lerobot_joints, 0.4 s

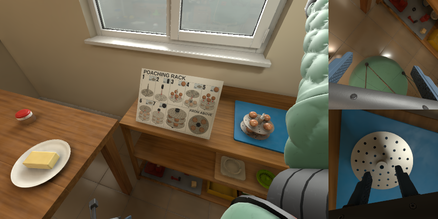R joints 119 45 114 84 59 50 -7, 274 -1032 870, 0 0 -100, -96 27 0, 44. L joints -33 5 -17 143 5 -90 3, 332 95 692, 27 -25 -93, -26 -95 18, 110. Torso joints 673. Base. Camera 131 -39 1439, 68 -29 -68, -39 -92 0
{"right_j1.pos": 118.9, "right_j2.pos": 44.5, "right_j3.pos": 114.3, "right_j4.pos": 84.3, "right_j5.pos": 58.6, "right_j6.pos": 50.5, "right_j7.pos": -7.2, "right_grip.pos": 40, "left_j1.pos": -32.8, "left_j2.pos": 5.1, "left_j3.pos": -16.8, "left_j4.pos": 142.8, "left_j5.pos": 4.9, "left_j6.pos": -90.0, "left_j7.pos": 3.5, "left_grip.pos": 100, "t1.pos": 673.4, "forward.pos": 0.0, "left.pos": 0.0, "turn_left.pos": 0.0}

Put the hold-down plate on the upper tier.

{"right_j1.pos": 117.3, "right_j2.pos": 45.5, "right_j3.pos": 116.6, "right_j4.pos": 83.5, "right_j5.pos": 58.9, "right_j6.pos": 49.2, "right_j7.pos": -7.0, "right_grip.pos": 40, "left_j1.pos": -32.7, "left_j2.pos": 5.1, "left_j3.pos": -16.8, "left_j4.pos": 142.8, "left_j5.pos": 4.8, "left_j6.pos": -90.1, "left_j7.pos": 3.5, "left_grip.pos": 100, "t1.pos": 673.3, "forward.pos": 0.1, "left.pos": 0.0, "turn_left.pos": 0.0}
